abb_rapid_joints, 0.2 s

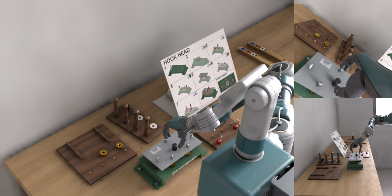R joints 85 63 -109 138 -154 69 -90, 437 -136 131, 10 4 -99, 99 4 10, 50, tips 15 15 124, 24 80 125, 6 80 125, -10 40 66, -22 39 59. Torso joints 716. Base. Camera -320 701 1300, 56 -51 -65, -66 -75 2
MoveAbsJ [85.3,62.6,-109.3,138.3,-153.9,69.3,-89.5], vmax, fine, tool0;
g_MoveTo 49.8;
Set_thumb [14.8,14.7,124.2];
Set_index [23.7,79.5,125.1];
Set_middle [6.3,79.5,125.3];
Set_ring [-10.1,40.2,65.9];
Set_little [-21.7,38.8,59.4];
Set_torso [716.4];
Set_base [0.0,0.0,0.0];

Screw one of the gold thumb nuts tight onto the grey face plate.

MoveAbsJ [87.0,55.7,-107.1,132.5,-148.2,68.5,-91.9], vmax, fine, tool0;
g_MoveTo 55.9;
Set_thumb [14.8,11.4,124.1];
Set_index [23.7,82.1,125.0];
Set_middle [6.4,82.0,125.2];
Set_ring [-10.1,40.6,65.7];
Set_little [-21.5,38.8,59.5];
Set_base [0.0,-0.2,0.0];
